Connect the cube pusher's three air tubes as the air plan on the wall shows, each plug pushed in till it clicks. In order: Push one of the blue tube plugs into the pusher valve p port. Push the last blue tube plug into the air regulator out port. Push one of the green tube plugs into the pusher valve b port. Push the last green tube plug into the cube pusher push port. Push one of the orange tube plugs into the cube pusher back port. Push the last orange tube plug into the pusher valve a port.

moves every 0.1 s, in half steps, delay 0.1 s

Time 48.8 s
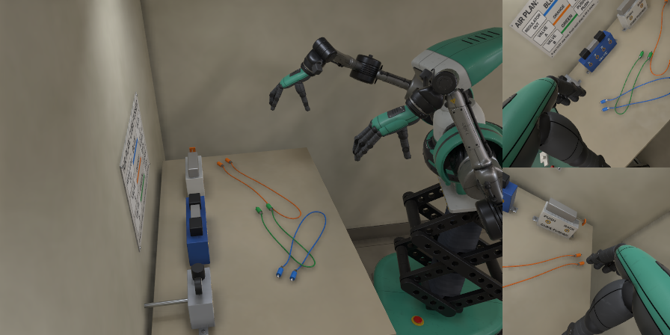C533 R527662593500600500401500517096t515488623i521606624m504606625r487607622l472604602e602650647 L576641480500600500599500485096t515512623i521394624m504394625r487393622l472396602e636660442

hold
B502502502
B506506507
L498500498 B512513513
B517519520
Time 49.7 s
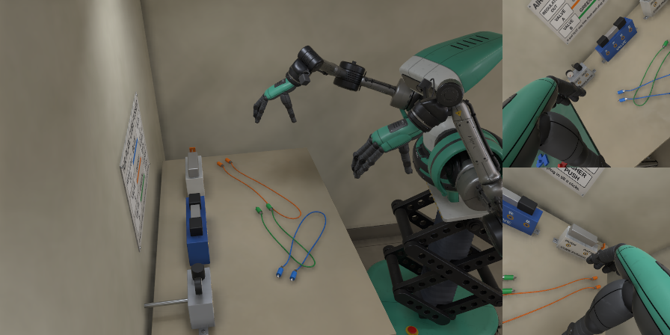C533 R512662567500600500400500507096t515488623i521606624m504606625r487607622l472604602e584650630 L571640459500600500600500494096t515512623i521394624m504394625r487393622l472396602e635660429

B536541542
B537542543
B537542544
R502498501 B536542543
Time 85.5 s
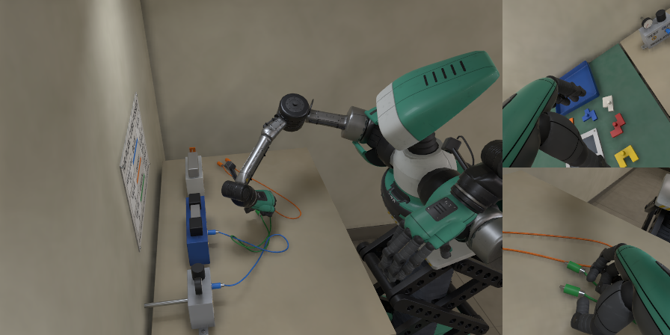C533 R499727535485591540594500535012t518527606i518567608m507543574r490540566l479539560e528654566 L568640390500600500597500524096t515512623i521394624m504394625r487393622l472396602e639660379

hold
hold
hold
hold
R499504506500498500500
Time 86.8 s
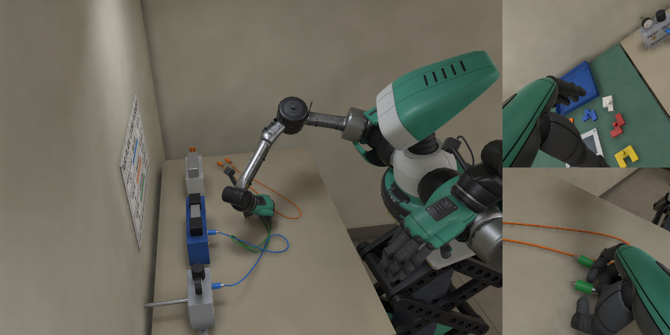C533 R497734539484591539592500538012t518527606i518567608m507543574r490540566l479539560e527657567 L569640390500600500597500524096t515512623i521394624m504394625r487393622l472396602e639660379

R495510497
R498510498
R500508500
R500504500
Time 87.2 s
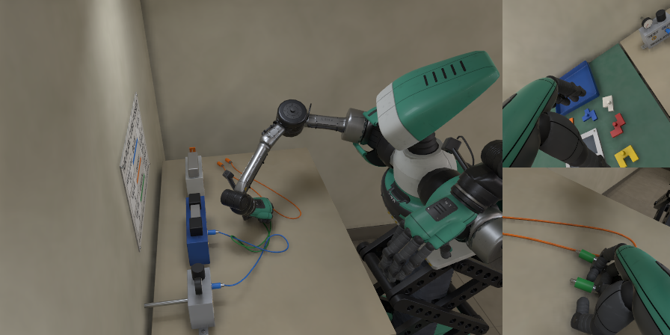C533 R497736538484591539592500538012t518527606i518567608m507543574r490540566l479539560e527659566 L568640390500600500597500524096t515512623i521394624m504394625r487393622l472396602e639660379

hold
Rt500505500i500495500
hold
Ri500498500
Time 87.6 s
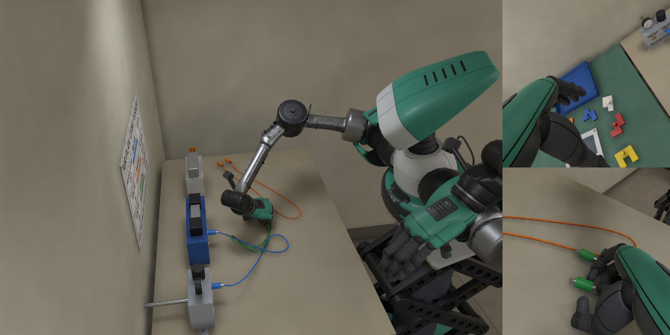C533 R497736538484591539592500538010t518529606i518565608m507543574r490540566l479539560e527659566 L569640390500600500597500524096t515512623i521394624m504394625r487393622l472396602e639660379

Ri500502500
hold
Rt499501500
Rt499502500
Rt500503500
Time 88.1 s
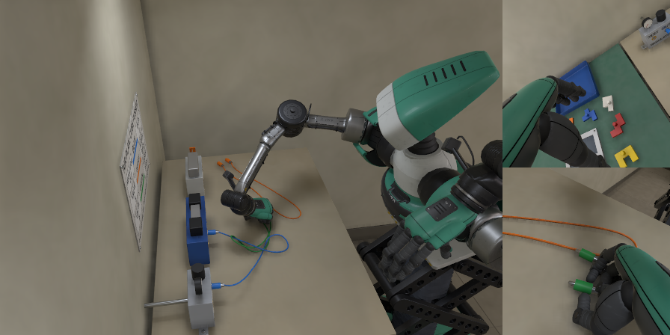C533 R497737538484591539592500538006t518533606i518566608m507543574r490540566l479539560e527659566 L569640390500600500597500524096t515512623i521394624m504394625r487393622l472396602e639660379

hold
R500498500t500502500
R500492500
R500484500500496500500
R500474502498492500500
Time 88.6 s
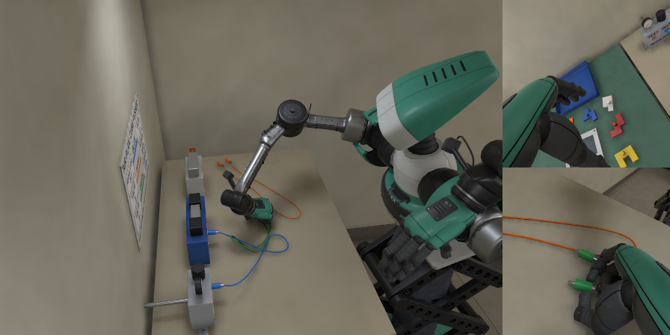C533 R497736538484591539592500538004t518536606i518566608m507543574r490540566l479539560e527659566 L568641390500600500597500524096t515512623i521394624m504394625r487393622l472396602e639660379

R500468502498484502500t500499500
R498466500499474504500t500499499i500497499r500500499l500500499
R498466500497468505500t500498500i500498500r499500500l501500500
R496466501497466505500t500502500i501495500e511466516
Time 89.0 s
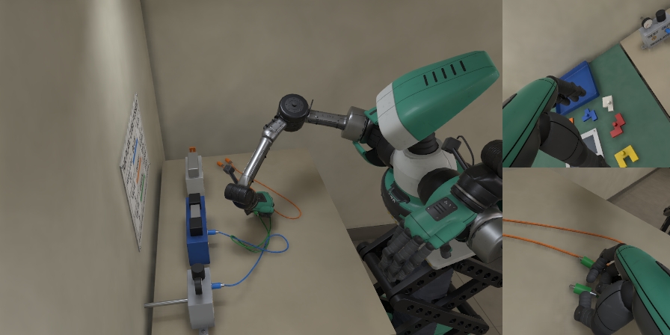C533 R496730538478591536587502549004t518536606i518565608m507543574r490540566l479539560e528654568 L568640390500600500597500524096t515512623i521394624m504394625r487393622l472396602e639660379

R492470500497464505500r500500501e513464514
R485472499497464505500i501495500
R479476498495466505500i500495500
R473484497495466505500i500495500
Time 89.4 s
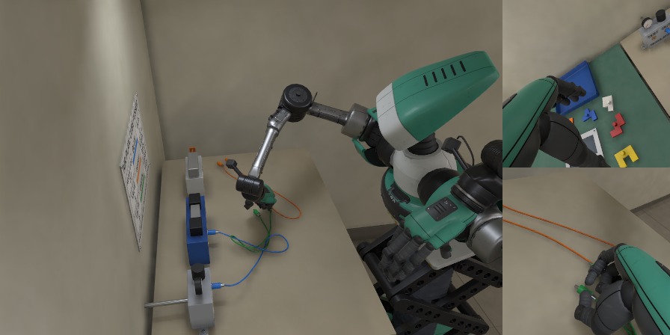C533 R494723538466591526571507570000t518537606i519560608m507543574r490540566l479539560e530648571 L569640390500600500597500524096t515512623i521394624m504394625r487393622l472396602e639660379

R469490496495464505500t500496500i500495500
R469494496495464503500i501495500
R471496496495464503500i501495500
R469498496495464503500t500502499i500498499r500500499
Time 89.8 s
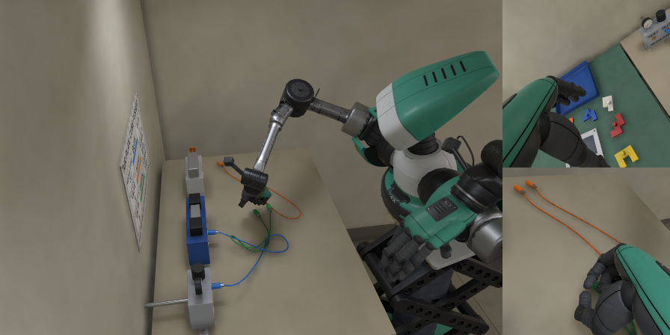C533 R487721536459590512550512586000t518535606i519554608m507543574r490540566l479539560e532645574 L568640390500600500597500524096t515512623i521394624m504394625r487393622l472396602e639660379

R469500496495464503500t500508498i500496497m500500498r500500497l500500498
R467502496493466504500t500504500i500499500m500500501r500500499l500501500
R469504496493466504500t500503501r500500501
R469506498495464503500t500503501l500500501
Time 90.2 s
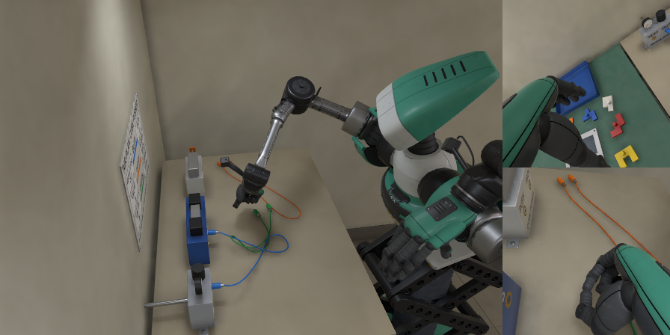C533 R480721534456590496526517595000t518539605i519551607m507543573r490540565l479539558e533645578 L569640390500600500597500524096t515512623i521394624m504394625r487393622l472396602e639660379

R469508498494464501500r500500501
R469510498492466502500t500505500e506518531
R473512499494470501500t501503498i501496498m500500499r500500499l500500499e504524530
R480510500494474501500t501506496i501492496m500500497r500500497l500500497
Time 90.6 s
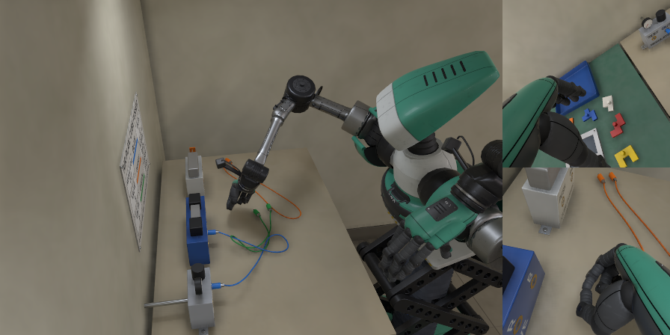C533 R473723533458589481501521598000t517540607i519552608m507543575r490540566l479539560e534647584 L569641390500600500597500524096t515512623i521394624m504394625r487393622l472396602e639660379

R481510498496482501500t501509494i502490494l501500497
R483512497498490500500i502491494m500500497r500500497l501501497
R487510498m500500497r500500497l501501497
Rm500500497r500500497
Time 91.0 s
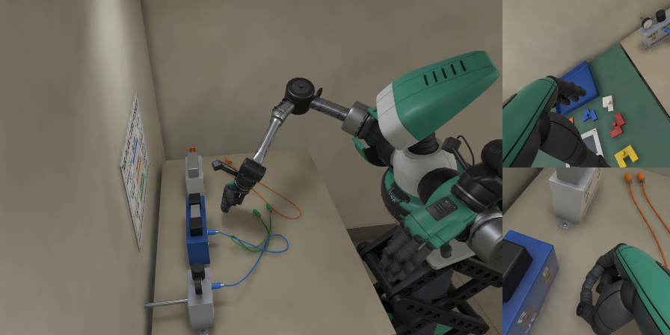C533 R469725532461588473487524596000t517540606i519550608m507543572r490540563l479539557e534650587 L569640390500600500597500524096t515512623i521394624m504394625r487393622l472396602e639660379

Rm500500497r500500497l500500498
Rm500500497r500500497l500500498
Rm500500497l500500498
Rm500500497r500501498l500501498
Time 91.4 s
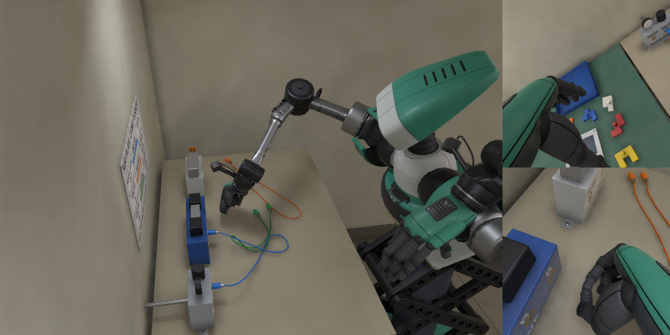C533 R468726532461588473487524596000t517540606i519550608m507543568r490540560l479540554e534650587 L569640390500600500597500524096t515512623i521394624m504394625r487393622l472396602e639660379

hold
R508496500500506500500t501504497i501498497m500500501r500500501l500500501
R518492500502512500500t500495499i499508499r500500504l501499504
R524490499504520501500t500488501i498515500m499500507l501498505
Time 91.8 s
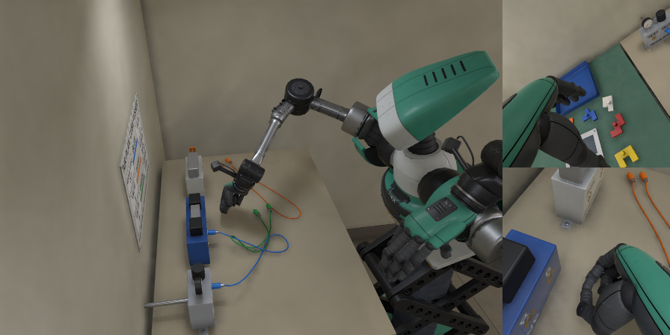C533 R469726532461588474488524596000t517540606i519550607m507543565r491541558l479541552e534650587 L568640390500600500597500524096t515512623i521394624m504394625r487393622l472396602e639660379

R527490501506526501500t500488502i498514501r499501505l500499506
R528492498506532499500t500490502m500500503r499500505
R530490498506534499500t500496500m500500502l500500502
R530492498508534498500m500500502r500500502l500500501
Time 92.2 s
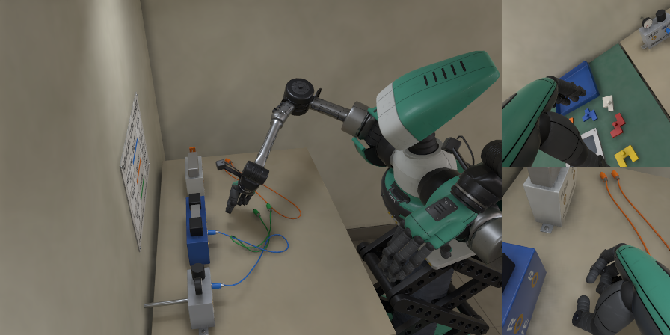C533 R474724533457589484506520598010t517529607i518565608m506543572r490541564l479539559e533649583 L569640390500600500597500524096t515512623i521394624m504394625r487393622l472396602e639660379

R530492498507534496500m500500503
R530492498505536497500
R530492498505536497500
R530494496505534497500
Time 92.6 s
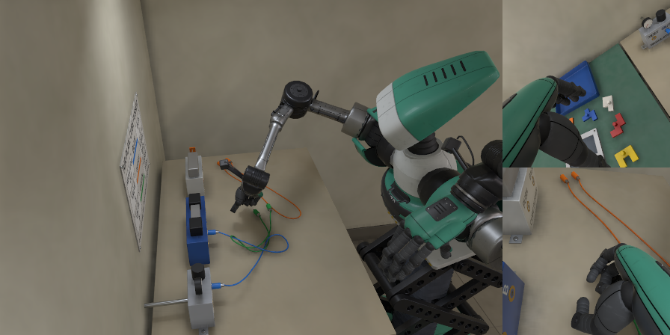C533 R481722533456590500531516594012t518527607i517566608m506543574r490540566l478539560e531649578 L568640390500600500597500524096t515512623i521394624m504394625r487393622l472396602e639660379

R529496494507534496500e492500471
R530496496507536496500e492502471
R528496497505536497500e493504477
R530498496505534495500
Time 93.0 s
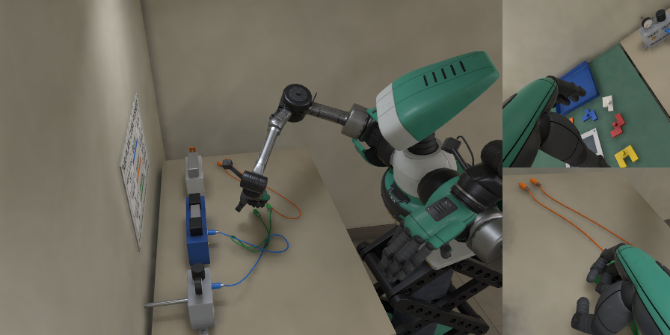C533 R487721533459590515555510583012t518527607i517566608m506543574r490541566l478539560e530649572 L568641390500600500597500524096t515512623i521394624m504394625r487393622l472396602e639660379

R530504496505534495500
R526506499503534495500e495506483
R525512501503534495500e498494480
R519516502503534495500
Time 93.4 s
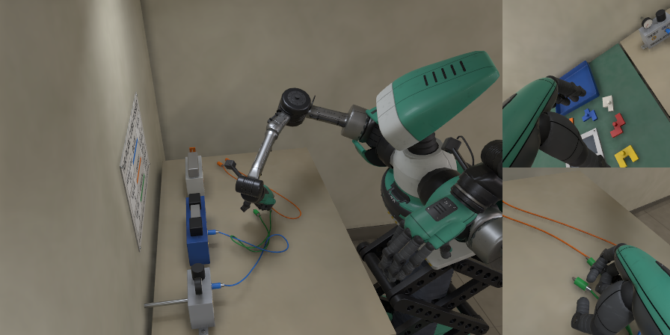C533 R494722533468590528574506567012t518527607i517566608m506543574r490541566l478539560e529651568 L568640390500600500597500524096t515512623i521394624m504394625r487393622l472396602e639660379

R513520504503532493500
R505520505503528493500
R501518506501522496500
R501518506502514498500
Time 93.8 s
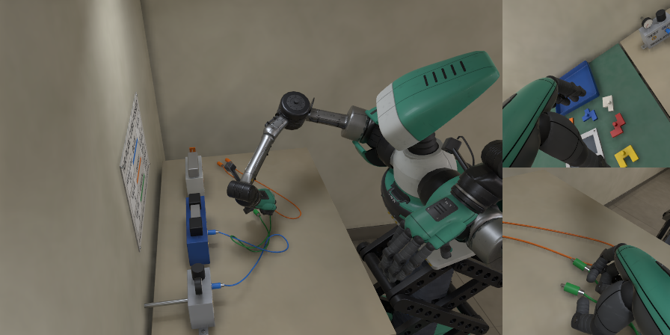C533 R497726534479591537588501548012t518527607i517566608m506543574r490541566l478539560e528653565 L568641390500600500597500524096t515512623i521394624m504394625r487393622l472396602e639660379

R501518506
R499512504
hold
hold
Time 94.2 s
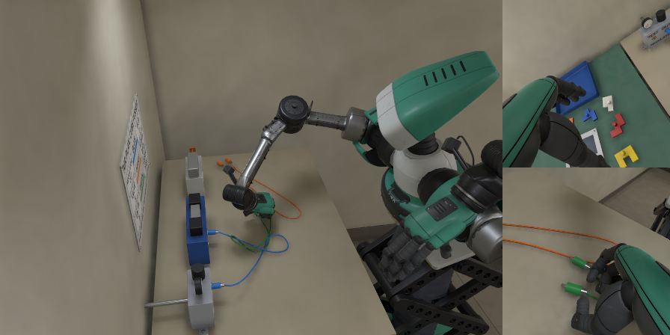C533 R497729535482591539591500542012t518527607i517566608m506543574r490541566l478539560e527655565 L569640390500600500597500524096t515512623i521394624m504394625r487393622l472396602e639660379

hold
R501504504498500500500
R500508508496498499500
R500512512493496497500
R498516513
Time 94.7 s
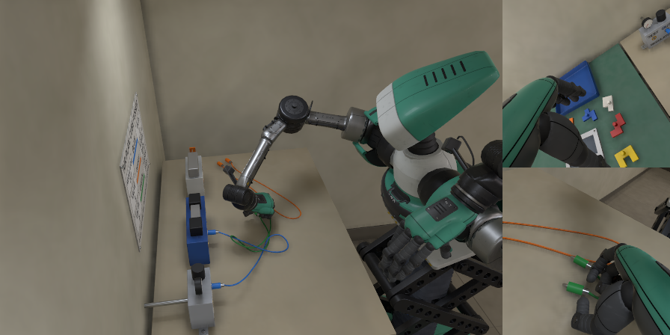C533 R497730536482591537590500543012t518527607i517566608m506543574r490541566l478539560e527656566 L569640390500600500597500524096t515512623i521394624m504394625r487393622l472396602e639660379

R498514511496498499500
R499512506
R499510504
R500510502
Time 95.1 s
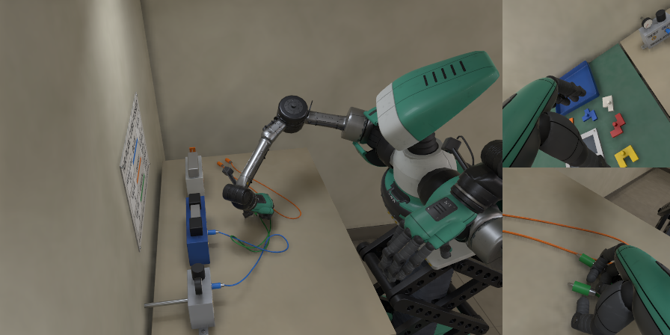C533 R497733538483593534590500544012t518527607i517566608m506543574r490541566l478539560e527657568 L568640390500600500597500524096t515512623i521394624m504394625r487393622l472396602e639660379

R500508500
R498510498
R498510498
R500508500
